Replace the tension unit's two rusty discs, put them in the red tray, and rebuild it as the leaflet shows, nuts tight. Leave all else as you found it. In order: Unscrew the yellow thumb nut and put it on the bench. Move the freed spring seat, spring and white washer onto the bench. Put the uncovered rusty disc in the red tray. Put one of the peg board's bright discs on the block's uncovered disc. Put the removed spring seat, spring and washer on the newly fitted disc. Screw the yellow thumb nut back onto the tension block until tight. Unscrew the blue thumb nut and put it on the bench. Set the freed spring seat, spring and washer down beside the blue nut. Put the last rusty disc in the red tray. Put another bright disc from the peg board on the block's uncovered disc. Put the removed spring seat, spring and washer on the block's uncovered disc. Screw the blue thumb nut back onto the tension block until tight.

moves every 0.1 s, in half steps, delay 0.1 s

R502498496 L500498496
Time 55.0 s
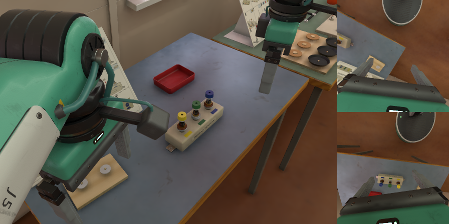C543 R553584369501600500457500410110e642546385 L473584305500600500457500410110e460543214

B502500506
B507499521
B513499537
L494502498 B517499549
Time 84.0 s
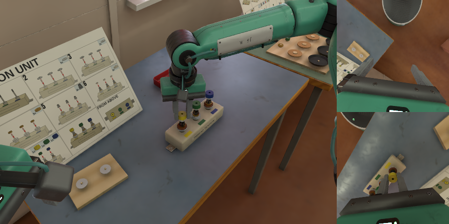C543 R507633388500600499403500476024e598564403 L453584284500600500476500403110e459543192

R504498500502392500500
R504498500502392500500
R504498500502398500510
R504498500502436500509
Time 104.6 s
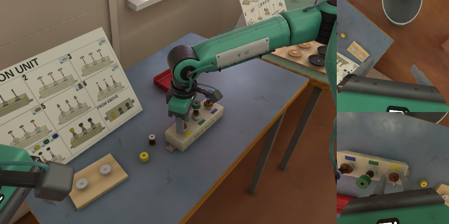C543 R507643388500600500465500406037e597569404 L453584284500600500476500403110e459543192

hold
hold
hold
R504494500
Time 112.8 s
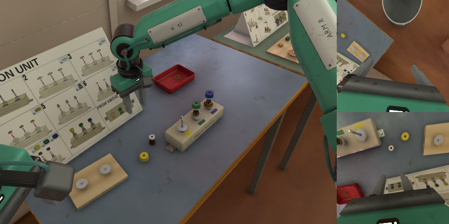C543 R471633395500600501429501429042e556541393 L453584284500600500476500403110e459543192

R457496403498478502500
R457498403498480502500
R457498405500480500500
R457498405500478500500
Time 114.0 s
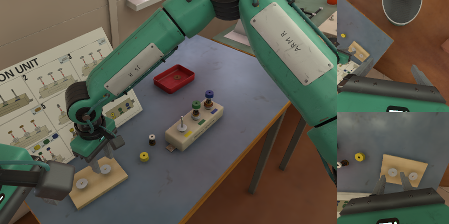C543 R453645358500600500452500412042e529540381 L453584284500600500476500403110e459543192

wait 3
R502498498
hold
R502500498
hold
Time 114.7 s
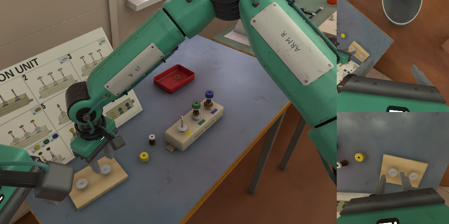C543 R453646358500600500452500412042e529541381 L453584284500600500476500403110e459543192

hold
R502500498
R504514498
R504528498
R504528496
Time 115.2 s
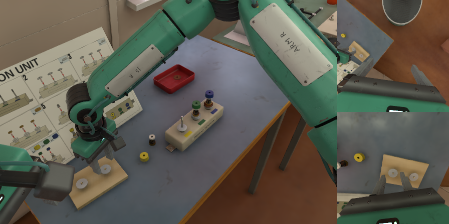C543 R453647359500600500452500412042e528541381 L453584284500600500476500403110e459543192

R502520496
R502510498
hold
hold
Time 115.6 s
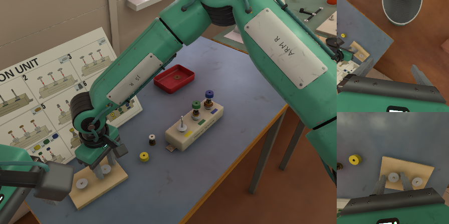C543 R454652359500600500452500412042e527544381 L453584284500600500476500403110e459543192

R502498496500500500477
hold
hold
hold
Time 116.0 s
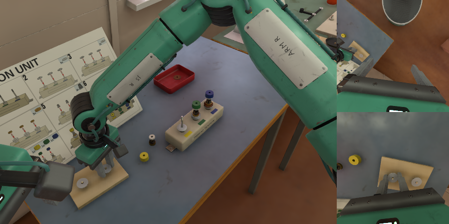C543 R454652358500600500452500412027e527544381 L453584284500600500476500403110e459543192

hold
R500496498
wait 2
R502498498
R502494498
R502480498
R502460498
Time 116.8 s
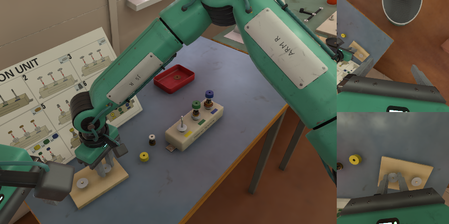C543 R454651359500600500452500412027e527543381 L453584284500600500476500403110e459543192

R502436498
R504416498e529488512
R514408505502498500500e542496523
R527414514e551488522
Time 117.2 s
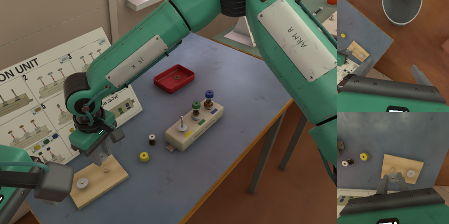C543 R454637359500600500452500412027e532539382 L453584284500600500476500403110e459543192

R554438528500496498500
R579464542500494498500
R593484549500494500500
R597494551500492500500
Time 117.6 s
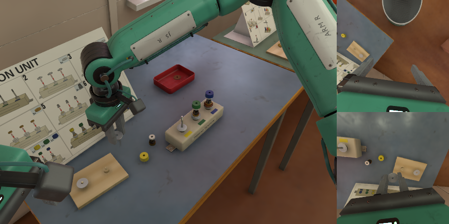C543 R467625366499600500455500410027e549537389 L453584284500600500476500403110e459543192

R598498553500492498500
R598498553502494498500
R597498551502494498500
R597500551500494498500
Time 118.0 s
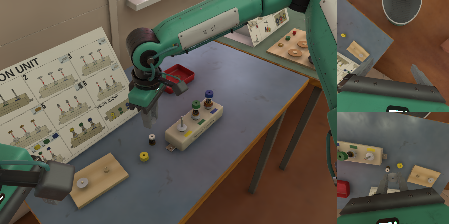C543 R489625378499600500461499408027e574545399 L453584284500600500476500403110e459543192

R589502547500494498500
R577506540502494498500e581630520
R552518524
R525528510
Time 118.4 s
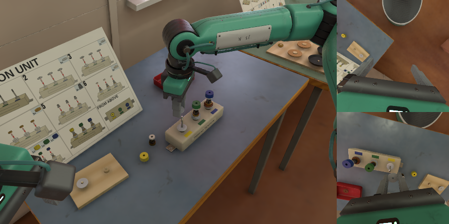C543 R506626387498600499465499406027e597571404 L453584284500600500476500403110e459543192

R510520503
R506508498500500498500
hold
R504500498
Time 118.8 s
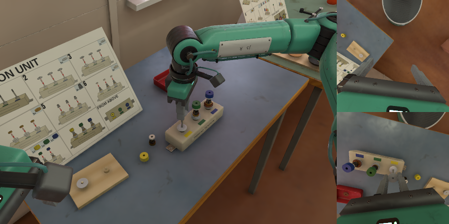C543 R507630388500600500465500406027e599581405 L453584284500600500477500403110e459543192

hold
hold
hold
R502500498
R502504498
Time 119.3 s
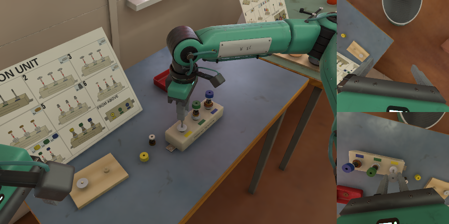C543 R507630388500600500465500406027e599581405 L453584284500600500476500403110e459543192

R504508498
R504508498
R502508496
R502508496
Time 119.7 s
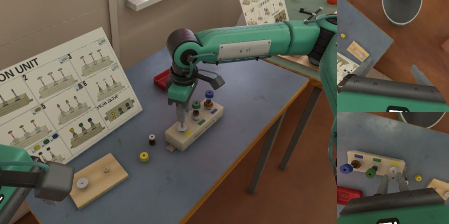C543 R507632388500600500465500406027e599582405 L453584284500600500476500403110e459543192

R502510498
R502498498
hold
hold
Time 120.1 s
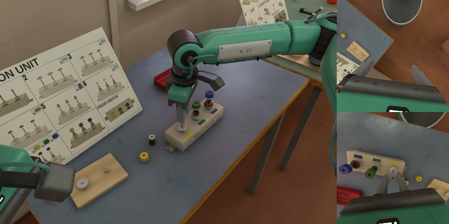C543 R507633388500600500465500406027e599581405 L453584284500600500476500403110e459543192

hold
hold
hold
hold
